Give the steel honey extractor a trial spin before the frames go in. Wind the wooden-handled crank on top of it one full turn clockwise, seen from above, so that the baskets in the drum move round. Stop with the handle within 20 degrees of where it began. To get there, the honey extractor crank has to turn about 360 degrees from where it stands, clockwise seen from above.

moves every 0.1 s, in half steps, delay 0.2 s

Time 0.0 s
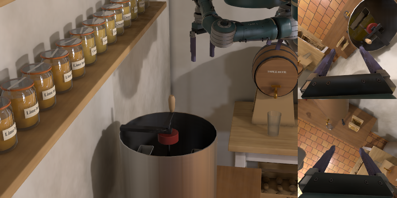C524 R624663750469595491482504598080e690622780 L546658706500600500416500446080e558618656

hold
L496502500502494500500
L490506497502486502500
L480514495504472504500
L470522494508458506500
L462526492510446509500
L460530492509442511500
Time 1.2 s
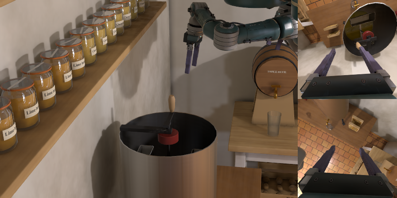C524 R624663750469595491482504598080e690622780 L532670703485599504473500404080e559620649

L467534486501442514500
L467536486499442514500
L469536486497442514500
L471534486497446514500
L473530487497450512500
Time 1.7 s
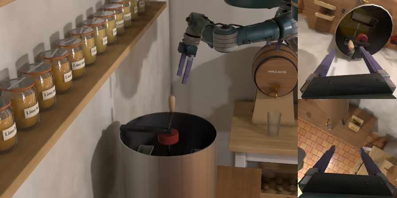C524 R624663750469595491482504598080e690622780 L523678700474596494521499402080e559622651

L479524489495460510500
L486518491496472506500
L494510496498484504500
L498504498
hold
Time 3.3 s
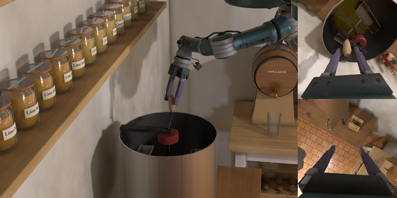C524 R624663750469595491482504598080e690622780 L512701693471594480556500417041e559631660

hold
hold
L500500500500500500485
hold
L500502500
hold
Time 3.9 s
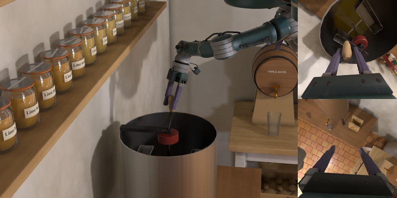C524 R624663750469595491482504598080e690622780 L511703692471594480556500417041e559632660

hold
hold
L500500500500500500497
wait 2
L506500498500508500500
L514500499502518498500
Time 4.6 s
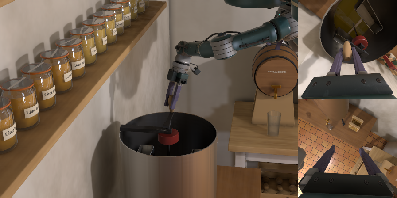C524 R624663750469595491482504598080e690622780 L511703692471594480556500417028e559632660

L526500495502534494500
L537500490502546492500
L547500482503558490500
L554500473501566488500
L552500461499570488500
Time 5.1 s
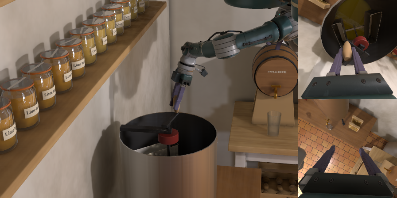C524 R624663750469595491482504598080e690622780 L517703691470595491531501405028e560629652

L549500453499572486500
L541500444497572484500
L533500438493572484500
L522500433491572485500
L512502431489570485500
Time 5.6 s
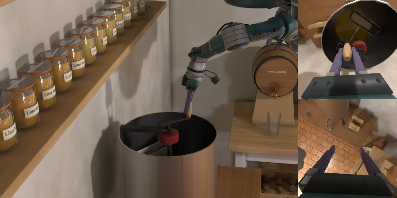C524 R624663750469595491482504598080e690622780 L529703678484598508460501408028e566614635

L500502430487570487508
L490500429485570487506
L478500431481568489500
L469500434478568491500
L459500442478568493500
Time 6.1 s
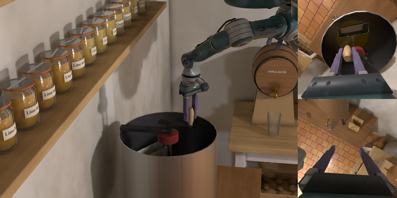C524 R624663750469595491482504598080e690622780 L529703662500600502416501445028e567612634

L451500447478568495500
L442500455476566499500
L434500460476566503500
L427500472476566505500
L425500482475564509500
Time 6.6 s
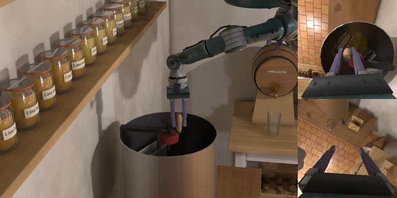C524 R624663750469595491482504598080e690622780 L517703649500598482400501504028e563620639

L424498496477562511500
L425498508479560513500
L425498520483560513500
L428500532485560513500
L436500545489558513500e497508526
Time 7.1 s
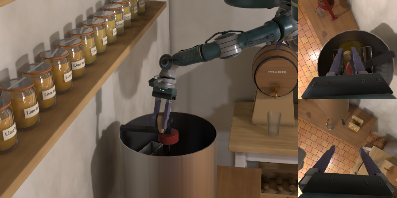C524 R624663750469595491482504598080e690622780 L499703648479592468418501558028e561627648

L445500553491556514500
L455500562495554512500
L464500570498552508500
L478500577500550506500
L488500581500550504500
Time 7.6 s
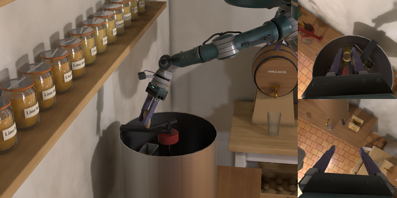C524 R624663750469595491482504598080e690622780 L484702660455587478458501591028e559630654

L501500584502548502500
L514502583502546498500
L526502578502544496508
L534502570500542496506
L545502562500540494500
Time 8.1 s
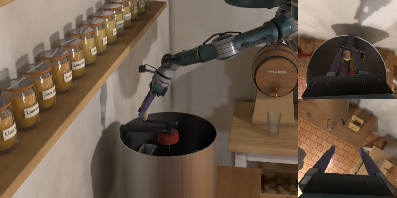C524 R624663750469595491482504598080e690622780 L483702679449586500501501600028e559631655

L551502555498540492500
L558502545498538492500
L562502535498536492508
L563502523496534492500
L559502513496530492506
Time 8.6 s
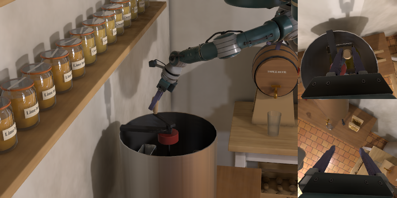C524 R624663750469595491482504598080e690622780 L498703694458589519541500591028e560627649

L550502503496524494500
L540502498496518496500
L526500495496512498500
L514500495498508498508
L506500496500504498507
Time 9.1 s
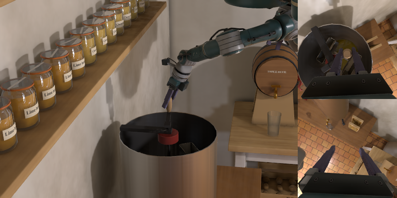C524 R624663750469595491482504598080e690622780 L510703696467591524559500581028e562623644

hold
hold
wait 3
L498500496498498500515
hold
hold
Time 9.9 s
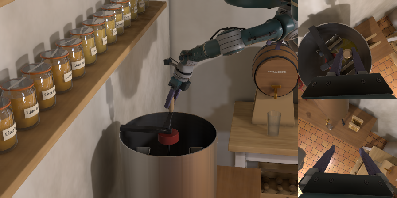C524 R624663750469595491482504598080e690622780 L511703696468592525562500579028e562623643

hold
hold
hold
L502490498502500500537
L508474494
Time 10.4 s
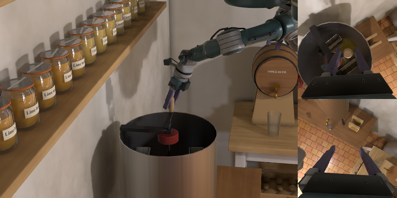C524 R624663750469595491482504598080e690622780 L511703695468592524561501579043e562623643

L517452489500500500500
L523432483
L527422477
L527420477e528464457
L525432481e526472467
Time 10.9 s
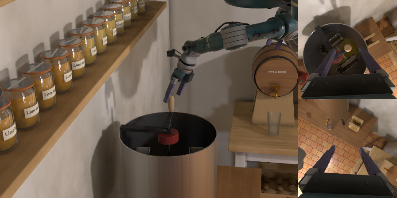C524 R624663750469595491482504598080e690622780 L516689692468591524561501579080e566614635

L519450487e519482477
L511472491
L504486498
hold
hold
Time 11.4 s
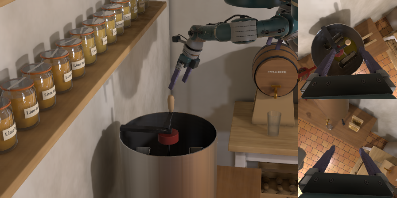C524 R624663750469595491482504598080e690622780 L520678689468592524561501579080e570610630

hold
hold
hold
hold
hold
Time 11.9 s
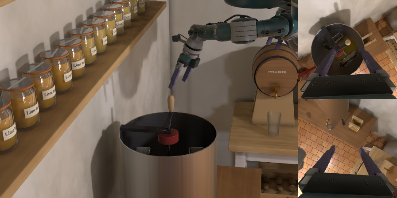C524 R624663750469595491482504598080e690622780 L520678689468592524561500579080e570610630

hold
hold
hold
hold
hold
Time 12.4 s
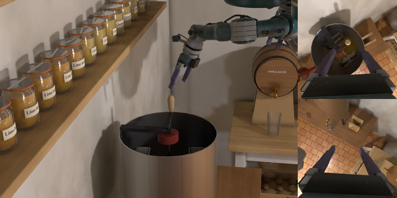C524 R624663750469595491482504598080e690622780 L520678689468592524561500579080e570610630

done
